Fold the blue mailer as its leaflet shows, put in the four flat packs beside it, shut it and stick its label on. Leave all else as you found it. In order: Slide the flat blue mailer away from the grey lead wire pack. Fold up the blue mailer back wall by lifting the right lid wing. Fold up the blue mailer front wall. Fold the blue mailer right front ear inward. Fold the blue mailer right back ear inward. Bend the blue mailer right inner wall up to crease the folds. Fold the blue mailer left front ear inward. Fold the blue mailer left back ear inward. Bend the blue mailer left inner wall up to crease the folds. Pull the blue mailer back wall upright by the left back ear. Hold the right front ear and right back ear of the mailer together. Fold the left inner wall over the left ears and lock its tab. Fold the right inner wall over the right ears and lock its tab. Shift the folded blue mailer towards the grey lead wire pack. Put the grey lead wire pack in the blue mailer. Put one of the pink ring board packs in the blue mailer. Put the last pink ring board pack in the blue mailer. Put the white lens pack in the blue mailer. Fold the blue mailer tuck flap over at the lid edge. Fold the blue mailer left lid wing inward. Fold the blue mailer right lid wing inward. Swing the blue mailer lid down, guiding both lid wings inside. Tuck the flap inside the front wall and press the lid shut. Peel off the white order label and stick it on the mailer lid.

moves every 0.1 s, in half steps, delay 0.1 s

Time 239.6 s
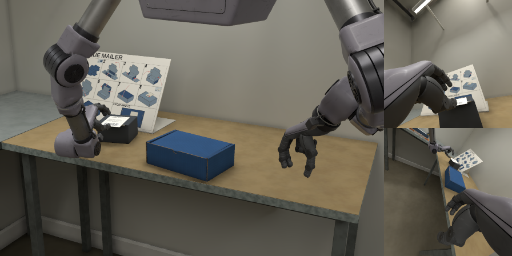C518 R567613520500600500445500583052t515514624i524581625m505580626r489540566l473538559e576537428 L429626646542540582515586451028t515474625i522431626m505431625r489460566l473462559e424561557

L503530529t500501500i500501500m500501500r500500501
L505520534
L504510531
L502506522
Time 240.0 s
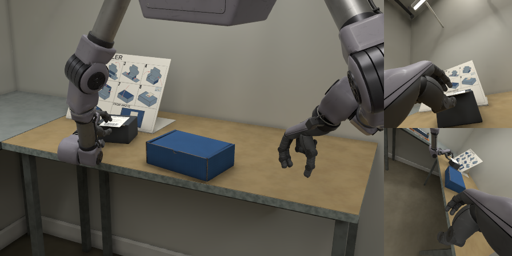C518 R567613520500600500445500583052t515514624i524581625m505580626r489540566l473538559e576537428 L430632651542540582515586451023t515472624i522433625m505434625r489460566l473462559e434567567

L502502510
hold
L498500499
Lt500499500i500502500m500501500
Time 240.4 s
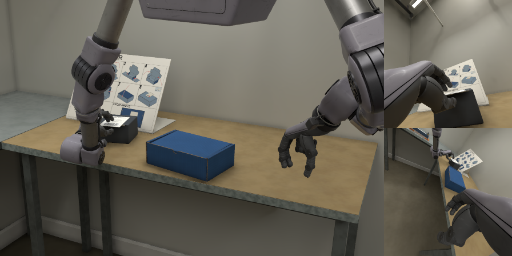C518 R567613520500600500445500583052t515514624i524581625m505580626r489540566l473538559e576537428 L430633654542540582515586451024t515473624i522433626m505434625r489460566l473462559e436568571

Lt500495500i499506500m500505500
hold
Li499506500m500505500
Lt500496500i499506500m500505500
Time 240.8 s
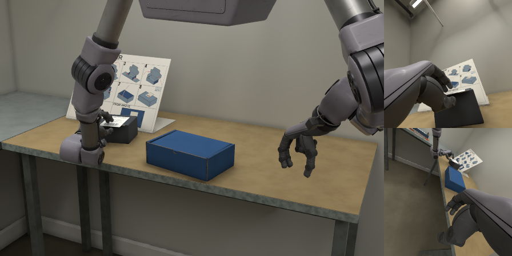C518 R567613520500600500445500583052t515514624i524581625m505580626r489540566l473538559e576537428 L430633654542540582515586451017t515469624i522438626m505438625r489460566l473462559e436568571

Lt500496500i499506500m500505500
Lt500496500i499506500m500505500
Lt500496500i499507499m500505500
Lt499496500m500500499
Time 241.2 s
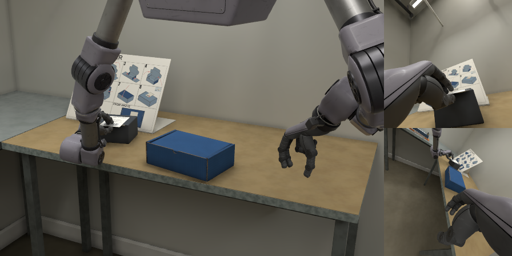C518 R567613520500600500445500583052t515514624i524581625m505580626r489540566l473538559e576537428 L430632654542540582515586451007t516465624i521444626m505442626r489460566l473462559e436568571

Lt500499499i500502499m500502499
Lt500494498i500502499m500504498r500500499l500500499
Lt501489496i500505498m500507497r500500497l500500497
Lt501486495i500506498m500508497
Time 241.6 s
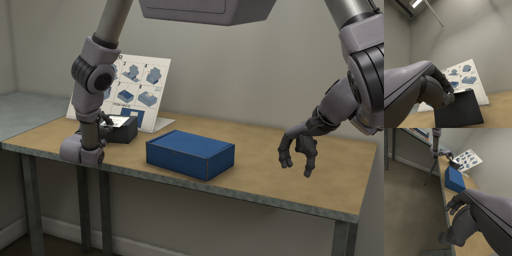C518 R567613520500600500445500583052t515514624i524581625m505580626r489540566l473538559e576537428 L430632654542540582515586451003t515464624i521449625m505442625r489460566l473462559e436568571

Lr500500497
Lr500500497l500500498
Ll500500498
Lr500500497l500500498
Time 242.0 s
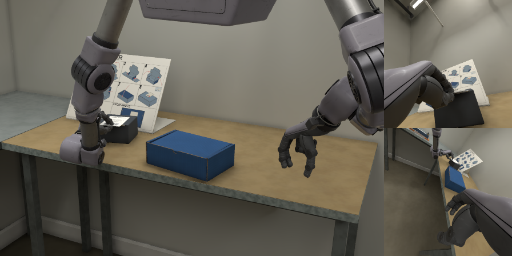C518 R567613520500600500445500583052t515514624i524581625m505580626r489540566l473538559e576537428 L430632654541539582515586451000t515461623i521450625m505443626r489460562l473462556e436568571

Lr500500497l500499498
L499496502m500508496l500499498
L501488503r500499497l500499498
L500478504t502490497l500499498
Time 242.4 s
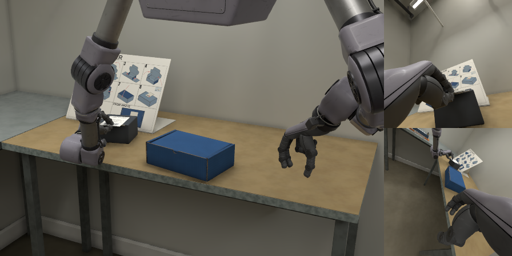C518 R567613520500600500445500583052t515514624i524581625m505580626r489540566l473538559e576537428 L430632654541539582515586451000t515461623i521450625m505443625r489460559l473461553e435568570

L500470504t501492498m500505498l500499498
L500466504t501494498i500504498m500503499r500499499
L499462502t501495498l500499499
L499456502t501494498r500499499
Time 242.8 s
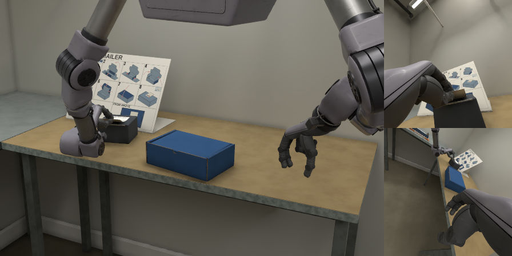C518 R567613520500600500445500583052t515514624i524581625m505580626r489540566l473538559e576537428 L430627655542540582515586451000t515460623i521450625m505446624r488459557l472460551e427563564

L501446503t501495498m500501499r500499499
L503432504
L511422501
L530430486500502500500t501494498i500506498m500502500
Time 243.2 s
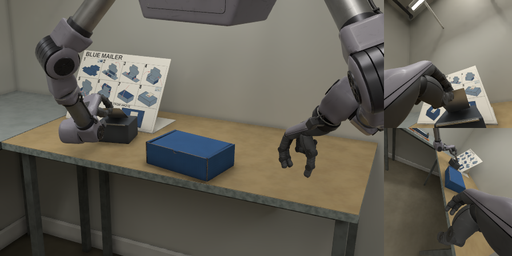C518 R567613520500600500445500583052t515514624i524581625m505580626r489540566l473538559e576537428 L430616656541540582515585450000t515460623i521449625m505446624r488457556l472459551e414553559

L553446471501504498500
L567472458501508498500t501493498
L572488452501512498500t501491497i499507497m500503498
L571498451500514500500
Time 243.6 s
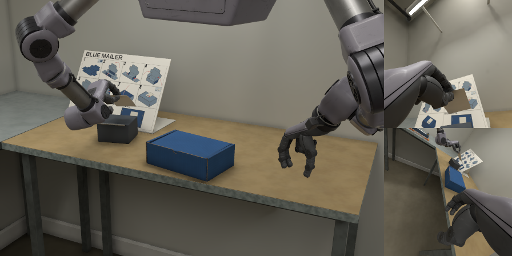C518 R567613520500600500445500583052t515514624i524581625m505580626r489540566l473538559e576537428 L440605650544540581514585450000t515460623i521450625m505446625r488457556l472459551e406544554

L572502452500516500500t501490497i499508497m500504499
L575504451500516500500m500503499
L575504451501516498500
L573504450501514498500
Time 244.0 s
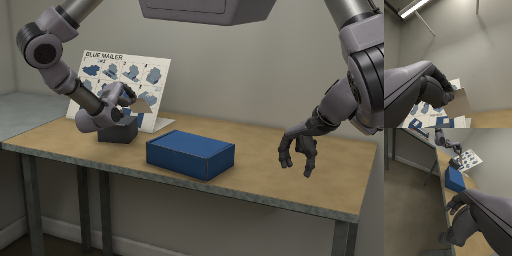C518 R567613520500600500445500583052t515514624i524581625m505580626r489540566l473538559e576537428 L455604640551540576509585449000t515460623i521450625m505447625r488457556l472459551e411546544

L575504451501514498500t502489496i499509496m500504498
L575504451500516500500
L575504451500516500500
L573504450500516500500
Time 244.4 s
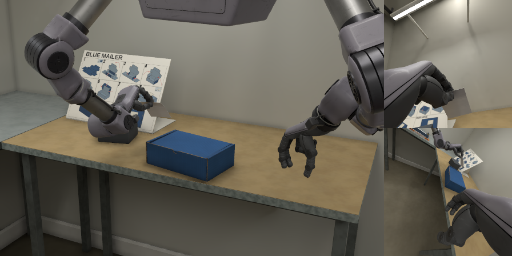C518 R567613520500600500445500583052t515514624i524581625m505580626r489540566l473538559e576537428 L470605630558540571505586448000t515460623i521450625m505447624r488457556l472459551e420551533

L575504451500516500500
L576504450500516500500
L575504451500516500500
L576506450501516498500m500503499
